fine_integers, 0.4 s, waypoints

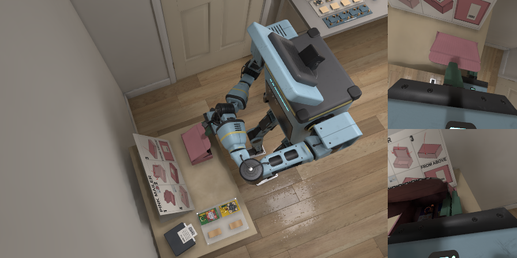R 465 -149 81, 98 -4 -20, -5 -100 -6, 1. L 424 -58 189, 43 2 -90, 2 -100 -2, 0. Base. Camera 615 459 1576, -9 -38 -92, -93 35 -5
46545,-14871,8100,-24215,1146,-19797,143,42428,-5792,18870,-30474,-184,-6840,0,0,0,0

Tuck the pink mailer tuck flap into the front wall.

46594,-14884,7841,-24371,1137,-19663,261,43520,-6823,16412,-30768,-186,-5589,0,-12,14,0
